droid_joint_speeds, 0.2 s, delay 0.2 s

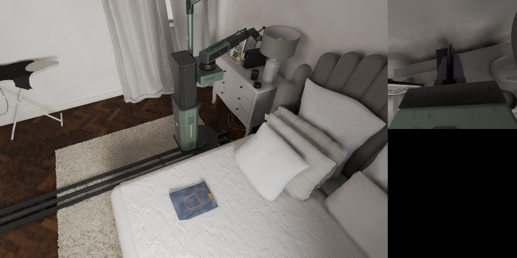R joints -22 145 145 -32 -43 41, 841 245 703, 82 -7 -57, -8 -100 0, 9. Torso joints 839. Base. Camera -810 -1576 1756, 29 62 -73, 91 -42 0

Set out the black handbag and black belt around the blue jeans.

[0.00, -0.002, -0.002, 0.02, 0.00, -0.01, 1.00, 0.064, 0.000, 0.000, 0.00]
